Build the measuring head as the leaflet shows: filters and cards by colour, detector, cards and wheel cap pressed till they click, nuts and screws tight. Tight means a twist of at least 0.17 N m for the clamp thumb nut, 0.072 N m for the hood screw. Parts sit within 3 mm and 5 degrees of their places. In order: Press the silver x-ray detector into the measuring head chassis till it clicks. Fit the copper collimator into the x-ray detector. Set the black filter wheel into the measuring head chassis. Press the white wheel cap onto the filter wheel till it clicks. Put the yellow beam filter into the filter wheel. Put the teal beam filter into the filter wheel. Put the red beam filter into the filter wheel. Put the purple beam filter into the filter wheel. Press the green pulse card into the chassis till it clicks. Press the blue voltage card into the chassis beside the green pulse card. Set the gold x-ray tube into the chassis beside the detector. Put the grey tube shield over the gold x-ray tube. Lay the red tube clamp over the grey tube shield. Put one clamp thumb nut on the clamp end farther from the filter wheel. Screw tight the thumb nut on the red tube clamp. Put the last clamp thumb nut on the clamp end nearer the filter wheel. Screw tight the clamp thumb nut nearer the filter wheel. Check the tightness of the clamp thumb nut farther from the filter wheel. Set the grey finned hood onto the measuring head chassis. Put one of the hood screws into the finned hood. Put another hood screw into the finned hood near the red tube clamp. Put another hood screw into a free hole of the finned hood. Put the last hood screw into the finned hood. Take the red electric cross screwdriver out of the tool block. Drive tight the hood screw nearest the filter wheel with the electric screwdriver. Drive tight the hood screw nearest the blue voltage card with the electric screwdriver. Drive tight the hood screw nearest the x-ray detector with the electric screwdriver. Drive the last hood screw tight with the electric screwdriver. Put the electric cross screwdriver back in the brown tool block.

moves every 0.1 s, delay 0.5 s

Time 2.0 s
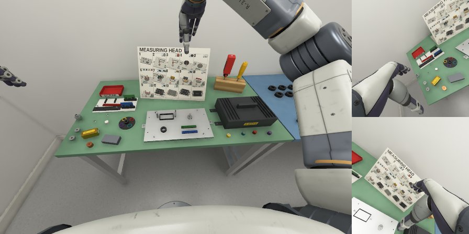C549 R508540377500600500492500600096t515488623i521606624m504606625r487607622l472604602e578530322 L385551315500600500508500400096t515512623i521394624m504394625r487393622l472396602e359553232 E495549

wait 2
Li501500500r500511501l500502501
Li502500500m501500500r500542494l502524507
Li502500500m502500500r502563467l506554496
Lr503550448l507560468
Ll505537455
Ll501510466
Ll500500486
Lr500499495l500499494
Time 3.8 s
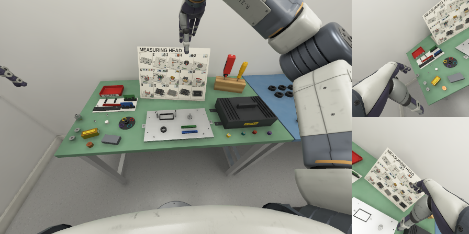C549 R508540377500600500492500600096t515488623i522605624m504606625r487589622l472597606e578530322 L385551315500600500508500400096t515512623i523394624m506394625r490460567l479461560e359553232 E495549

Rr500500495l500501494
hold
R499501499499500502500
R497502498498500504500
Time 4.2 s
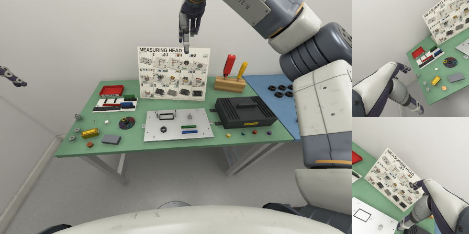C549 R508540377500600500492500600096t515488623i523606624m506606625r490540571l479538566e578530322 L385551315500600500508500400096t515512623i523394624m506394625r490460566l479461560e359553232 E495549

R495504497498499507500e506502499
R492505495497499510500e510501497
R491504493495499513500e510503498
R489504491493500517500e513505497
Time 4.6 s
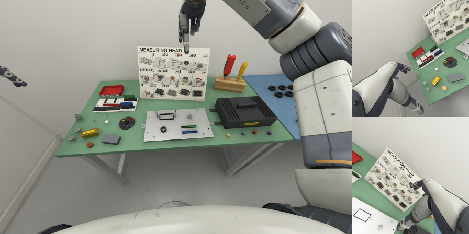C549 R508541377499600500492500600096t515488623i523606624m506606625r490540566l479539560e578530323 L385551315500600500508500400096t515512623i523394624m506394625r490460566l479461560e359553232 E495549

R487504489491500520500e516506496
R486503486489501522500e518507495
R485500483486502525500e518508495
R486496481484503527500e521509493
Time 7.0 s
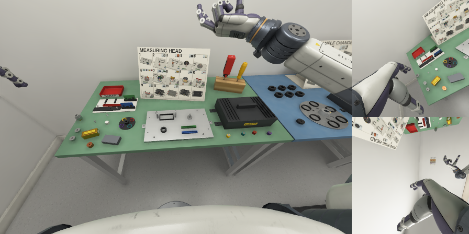C549 R539516379482446582405530499096t515488623i523606624m506606625r490540566l479539560e630551286 L385552315500600500508500400096t515512623i523394624m506394625r490460566l479461560e359554232 E495549

R556553472461527534500
R554545465465530533500
R551537460468531531500
R543529458473530529500
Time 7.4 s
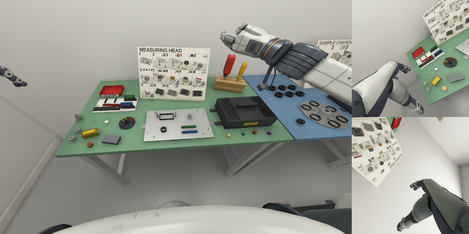C549 R566544381521514597404484523096t515488623i523606624m506606625r490540566l479539560e636553272 L385551315500600500508500400096t515512623i523394624m506394625r490460566l479461560e359554232 E495549

R537524457477529526500
R529520457480527523500e502501471
R523517459482524521500e501503475
R517513464484521518500e500504479
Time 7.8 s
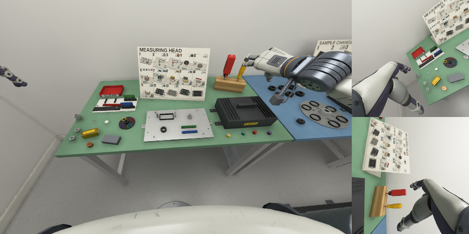C549 R590567365533573560438468572096t515488623i523606624m506606625r490540566l479539560e640553256 L385551315500600500508500400096t515512623i523394624m506394625r490460566l479461560e359554232 E495549

R512510469487518514500
R509509473489516511500
R506506479491512509500
R504504485493508506500
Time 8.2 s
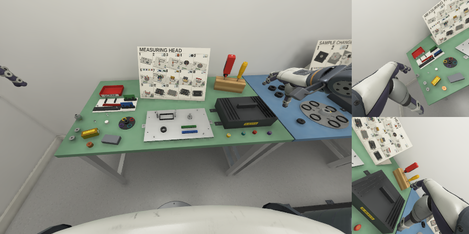C549 R602577345518596523482480596096t515488623i523606624m506606625r490540566l479539560e641553242 L385551315500600500508500400096t515512623i523394624m506394625r490460566l479461560e359553232 E495549

R503502491496505503500
R501501496
hold
R500500500500500500500
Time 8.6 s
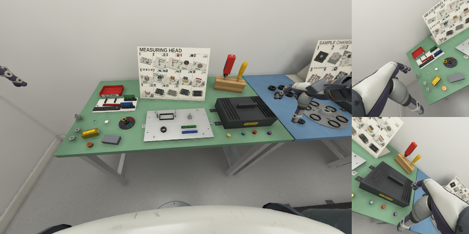C549 R606582331502600503509497600096t515488623i523606624m506606625r490540566l479539560e641554235 L385551315500600500508500400096t515512623i523394624m506394625r490460566l479461560e359553232 E495549

hold
hold
hold
L499501501
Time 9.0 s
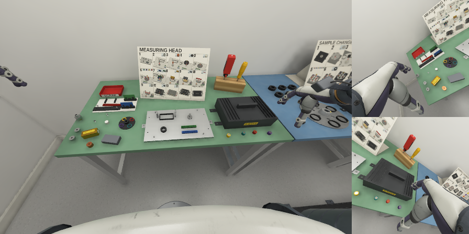C549 R607582330500600500513500599096t515488623i523606624m506606625r490540566l479539560e640554233 L385551315500600500508500400096t515512623i523394624m506394625r490460566l479461560e359553232 E495549

L498502503500500499500
L498504505500501498500
L497506507500501498500
L496507509500501498500
L495509510500501497500e499506505
Re501503502 L494510512500501497500e499509506
L494511514501501497500e500508506
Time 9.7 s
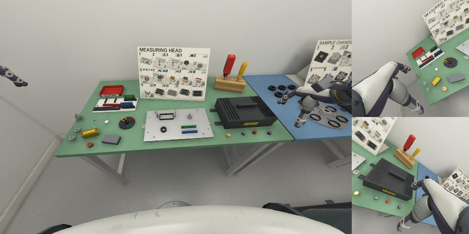C549 R607582330500600500513500599096t515488623i523606624m506606625r490540566l479539560e640554233 L384552317502600500507500400096t515512623i523394624m506394625r490460566l479461560e359554232 E495549

Re501502501 L494514516500502496500e500506505
L494515517500502496500e500506507
L494516518500502497500e500506508
L495517520501502497500e500507510
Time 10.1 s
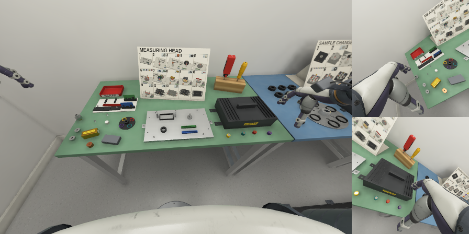C549 R607582330500600500513500599096t515488623i523606624m506606625r490540566l479539560e640554233 L382557322506600500506500400096t515512623i523394624m506394625r490460566l479461560e359556234 E495549

L495518521501502497500e500505509
L495519521500502498500e500503509
L495519521500502499500e500501508
L495519522501502499500e500499510
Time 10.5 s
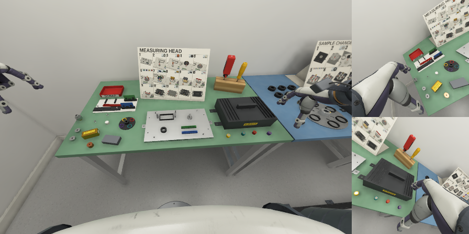C549 R607583330500600500513500599096t515488623i523606624m506606625r490540566l479539560e640555233 L380563328511599499503499400096t515512623i523394624m506394625r490460566l479461560e359559236 E495549

Re500497500 L494520522501502500500e501501511
L494520521e501501511
L495520520500501501500e501498511
L494517518501502502500e500494510
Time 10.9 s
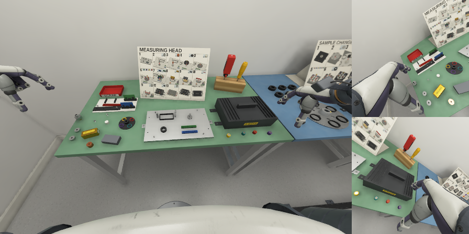C549 R607582330500600500513500599096t515488623i523606624m506606625r490540566l479539560e640555234 L378570337514599499500499400096t515512623i523394624m506394625r490460566l479461560e359560241 E495549

L493516517501502503500e501496509
L492515516501501504500e501497510
L492515514500501504500e501495510
L491512512500500504500e501495508
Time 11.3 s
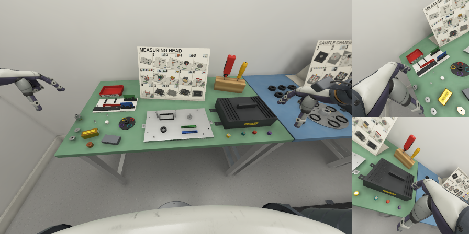C549 R607582330500600500513500599096t515488623i523606624m506606625r490540566l479539560e640555233 L375579346514599499497499400096t515512623i523394624m506394625r490460566l479461560e360560246 E495549

Re501499500 L492510511501500504500e501493507
L492509510501501504500e500494505
L492507508500501504500e500494506
L492506506500500503500e500496504
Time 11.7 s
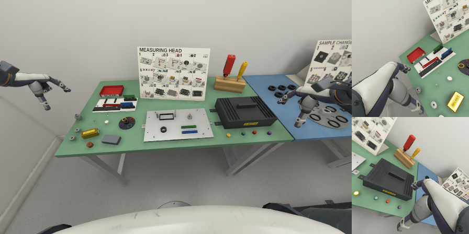C549 R607582330500600500513500599096t515488623i523606624m506606625r490540566l479539560e640555233 L371586354509600499495500400096t515512623i523394624m506394625r490460566l479461560e360558250 E495549

L493504505500500503500e500497503
L495503504e499498502
L497502503501500502500e499498501
Le500499500
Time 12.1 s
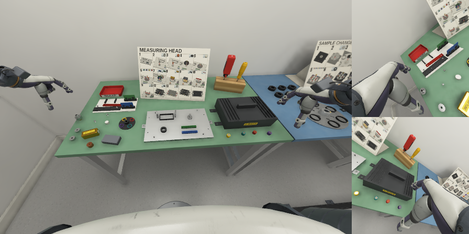C549 R607582330500600500513500599096t515488623i523606624m506606625r490540566l479539560e640555234 L367589358503600499494500400096t515512623i523394624m506394625r490460566l479461560e361555253 E495549

hold
hold
Rt500508501i500489501m500492500 L500507500t500492501i500511501m500508500
Rt500512501i500485501m500488500 L500516500t500488501i500515501m500512500
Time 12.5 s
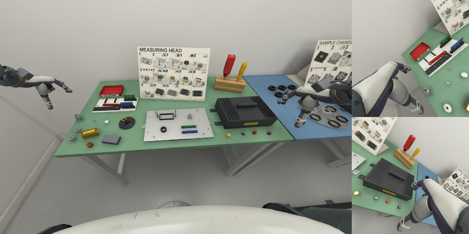C549 R607582330500600500513500599096t515488623i523606624m506606625r490540566l479539560e640555234 L365591359500600500494500400096t515512623i523394624m506394625r490460566l479461560e361554254 E495549

Rt500513501i500487500m500488500 L500527500t500487501i501513500m500512500
Rt500512500i501489500m500488500 L500533500t500488500i501511500m500512500
Rt500513500i501488500m500488500 L500537500t500487500i500512500m500512500
Rt500512500i500488500m500488500 L500536500t500488500i500511500m500512500
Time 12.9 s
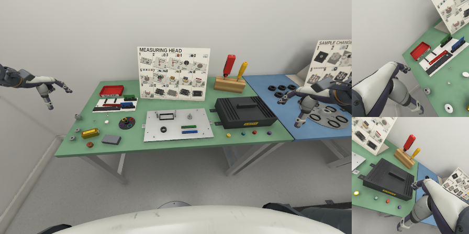C549 R607582330500600500513500599096t515490624i523602625m506604625r490540566l479539560e640555234 L365592359500600500494500400096t515510624i523398625m506396625r490460566l479461560e361555254 E495549

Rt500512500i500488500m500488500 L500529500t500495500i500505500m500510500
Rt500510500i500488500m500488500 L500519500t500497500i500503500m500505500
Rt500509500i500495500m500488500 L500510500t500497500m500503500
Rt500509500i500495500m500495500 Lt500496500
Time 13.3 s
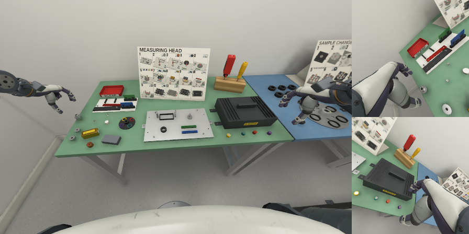C549 R607582330500600500513500599064t515507624i524584625m506587625r490540566l479539560e640555234 L365605359500600500494500400064t515493624i524416625m506413625r490460566l479461560e361557253 E495549

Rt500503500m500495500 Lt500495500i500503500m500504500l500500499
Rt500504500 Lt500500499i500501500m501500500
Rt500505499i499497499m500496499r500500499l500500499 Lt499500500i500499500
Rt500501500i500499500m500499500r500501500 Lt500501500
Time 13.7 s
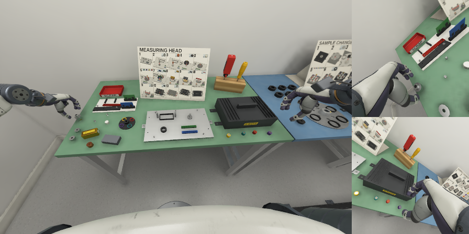C549 R607582330500600500513500599036t515520624i524570625m506572625r490540566l479539560e640555234 L365614359500600500494500400049t515486624i524422625m506422625r490460566l479461560e361559253 E495549

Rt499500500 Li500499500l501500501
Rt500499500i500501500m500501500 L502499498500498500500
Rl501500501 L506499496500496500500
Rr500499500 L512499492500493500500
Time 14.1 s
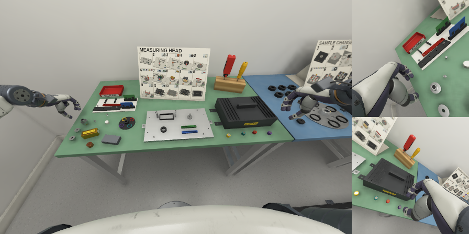C549 R607582330500600500513500599026t515526624i524567625m506567625r490540566l478539560e640555234 L365614359500600500494500400045t515484624i524424625m507423625r490460566l478461559e361559253 E495549

L517498489500490500500
L519497487500488500500
L521497487500488500500
L518500489500490500500
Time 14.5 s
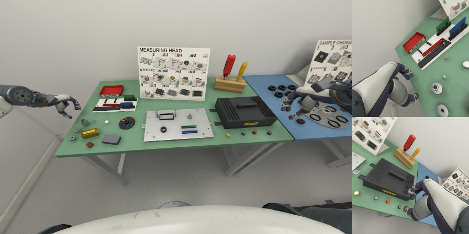C549 R607582330500600500513500599025t515527624i524567625m506567625r490541566l479539559e640555233 L366614358500600500497500400046t515484624i524423625m507422625r490460566l479461560e361559252 E495549

L512503492500493499500
L506504496500496499500
hold
L501501500
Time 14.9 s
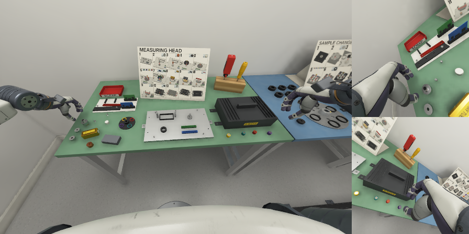C549 R607582330500600500513500599026t515526624i523567625m506567625r490540566l479539560e640555234 L374613353500600500513500401046t515484624i524423625m507422625r490460566l479461560e360558248 E495549

hold
hold
L501504499499500500500
L503510498
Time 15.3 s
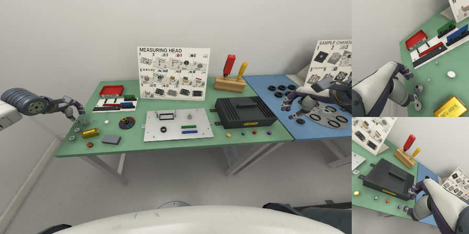C549 R607582330500600500513500599026t515526624i523567625m506567625r490540566l479539560e640555234 L378614351500600501520501402046t515484624i524423625m507422625r490460566l479461560e360558247 E495549

L503515498
L502517499e500499503
L501515500
L500510500
L500507499
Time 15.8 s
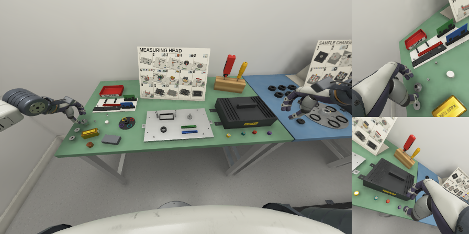C549 R607582330500600500513500599026t515526624i523567625m506567625r490540566l479539560e640555234 L378617351500600500520500402046t515484624i524423625m507422625r490460566l479461560e360559248 E495549

hold
hold
Lt500495500i500505500m500505500
hold
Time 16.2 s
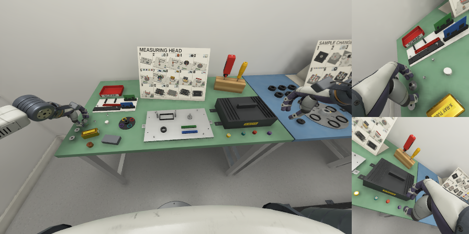C549 R607582330500600500513500599026t515526624i523567625m506567625r490540566l479539560e640555234 L379622350500600500520500402046t515484624i524423625m507422625r490460566l479461560e360559248 E495549

Lt500495500i500505500m500505500
Lt500496500i500505500m500505500
Lt500496500i500505500m500505500
Lt500496500i500505500m500505500
Lt500496500i500505500m500505500
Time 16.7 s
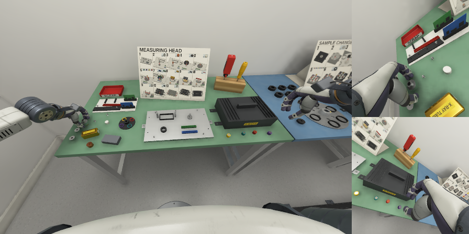C549 R607582330500600500513500599026t515526624i523567625m506567625r490540566l479539560e640555234 L379623350500600500520500402041t515482624i524425625m507425625r490460566l479461560e360559248 E495549

Lt500496500i500505500m500506500
Lt500501500i500505500m500501500
Lt500496499i500502499m499502499l500500499
Lt501490498i499503499m499504498r500499498l500500498
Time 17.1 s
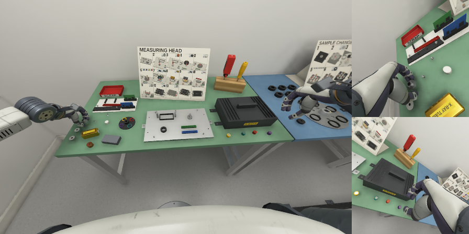C549 R607582330500600500513500599026t515526624i523567625m506567625r490540566l479539560e640555234 L379623350500600500520500402030t515476624i524432625m507431625r490460566l479461560e360559248 E495549

Lt501484496i499505498m499506497r500500497l500500497
L500499500i499506498m500506497r500500497
L500496500t501485497i499507498m500507498r500500497l501500497
L500491500t501486497r500500497
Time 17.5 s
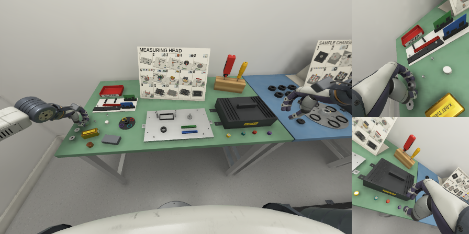C549 R607582330500600500513500599026t515526624i523567625m506567625r490540566l479539560e640555234 L379623350500600500520500402026t515476625i524436626m507435626r490460566l479461560e360559248 E495549

L500487500r500500497l501499498
L500484500t501486496i499508498m500508497r500500497l500500498
L500483500
L500485500r500499497l500500498
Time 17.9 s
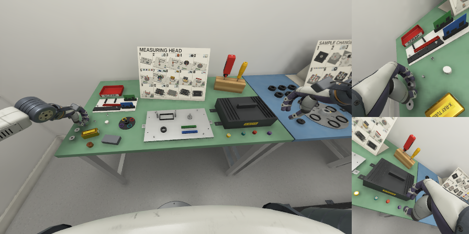C549 R607582330500600500513500599026t515526624i523567625m506567625r490540566l479539560e640555234 L379622350500600500520500402023t515473624i524436625m506435625r490460562l479461556e360559248 E495549

L500491500
hold
Lr499499499l500499499
hold
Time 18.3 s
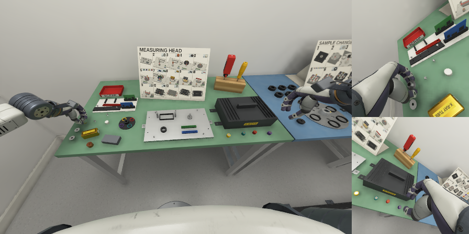C549 R607582330500600500513500599026t515526624i523567625m506567625r490540566l479539560e640555234 L379616350500600500520500402022t515473624i524436625m506435625r491460559l479461554e360558247 E495549

L502500500
L510500499500502500500r500499499l500499499
L519500498500504500500
L531499497500505501500
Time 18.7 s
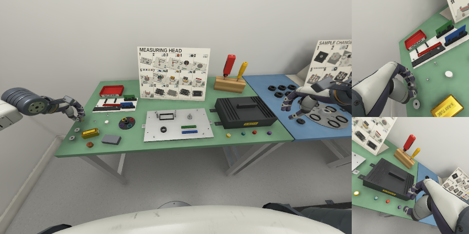C549 R607582330500600500513500599026t515526624i523567625m506567625r490540566l479539560e640555234 L379614350500600500520500402022t515473624i524436625m506435625r490459557l479460552e360557247 E495549

L540499496500507500500
L548499494500509500500
L551499494500509500500
L553499494500509500500
L553499494500510499500e506501522
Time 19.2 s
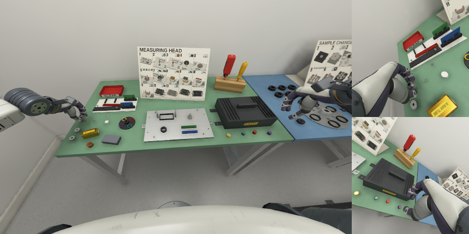C549 R607582330500600500513500599026t515526624i523567625m506567625r490540566l479539560e640555234 L384614350500600500517500401022t515473624i524436625m506435625r490458556l478458551e360558248 E495549

L552499494499510499500e507501524
L553498494500510500500e509503527
L553499494500509500500e511503530
L552499494500509499500
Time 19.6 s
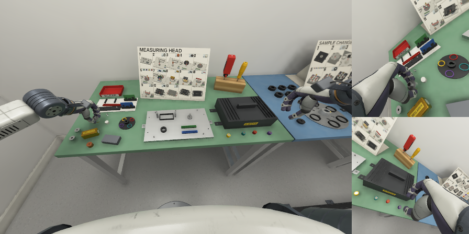C549 R607582330500600500513500599026t515526624i523567625m506567625r490540566l479539560e640555234 L405613348500600500504500400022t515473624i524436625m506435625r490458556l478458551e361559254 E495549

L552499494500509500500
L553499494500509500500
L553499494500510499500
L553499494500510499500e525503536
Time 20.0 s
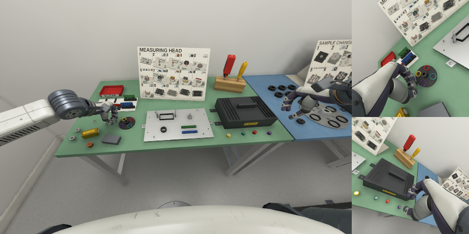C549 R607582330500600500513500599026t515526624i523567625m506567625r490540566l479539560e640555234 L428613345500600500490500401022t515473624i524436625m506435625r490458556l478458551e365560266 E495549

L553499493500510500500e528500537
L552499494500509500500
L548499495500508500500
L542500495500508500500
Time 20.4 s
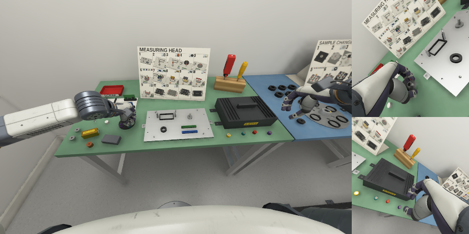C549 R607582330500600500513500599026t515526624i523567625m506567625r490540566l479539560e640555234 L451612342500600500476500403022t515473624i524436625m506435625r490458556l478458551e372563280 E495549

L528505496500505499500
L515510498500503499500
L505507499
L501502500
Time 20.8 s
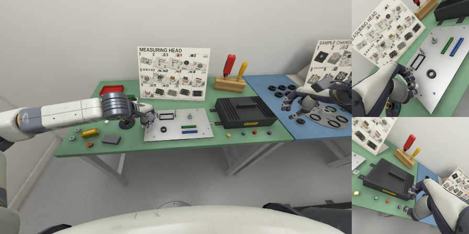C549 R607582330500600500513500599026t515526624i523567625m506567625r490540566l479539560e640555234 L473612340500600500463500407022t515473624i524436625m506435625r490458556l478458551e385564296 E495549

hold
hold
L500504501
L501507502
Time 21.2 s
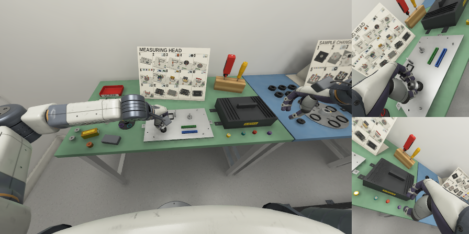C549 R607582330500600500513500599026t515526624i523567625m506567625r490540566l479539560e640555234 L484615339500600500456500410022t515473624i524436625m506435625r490458556l478458551e391566300 E495549

L501507501500499501500
L500505500
L500504500
L500504500
